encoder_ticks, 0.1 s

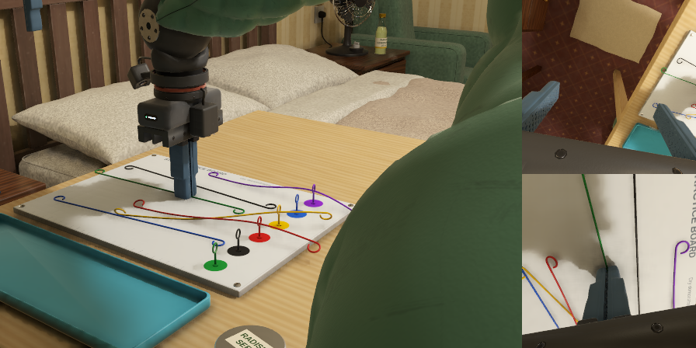R joints 114 4 -117 86 117 -68 -12, 766 198 20, 1 0 -100, 99 -12 1, 1. L joints 123 61 -109 92 105 -99 29, 781 494 214, 0 0 -100, 0 -100 0, 110. Torso joints 447. Camera 108 -215 329, 85 39 -35, 42 -91 0
3343,2088,719,3023,3375,1269,1914,1,3442,2741,803,3091,3245,925,2381,110,447

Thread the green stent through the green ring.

3341,2122,742,3048,3371,1306,1913,4,3443,2741,803,3092,3245,925,2382,110,447
